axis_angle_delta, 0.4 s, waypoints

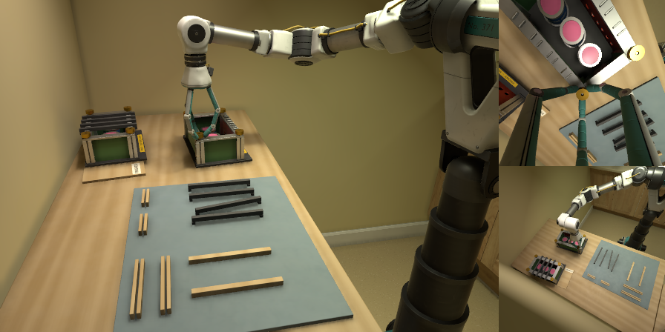R 525 -496 107, 0 0 -100, -37 93 0, 21, tips 0 -15 199, 14 9 199, -16 10 199. Base. Camera 683 558 521, -26 -86 -44, -96 28 1

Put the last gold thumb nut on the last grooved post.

position: -0.2 0.1 -0.1; rotation: 0.00 0.01 -1.00 61.3; gripper: 0.6; thumb: 0.0 0.6 -0.1; index: -1.1 -0.4 -0.4; middle: 1.1 -0.7 -0.4
base: 0.0 0.0 0.0
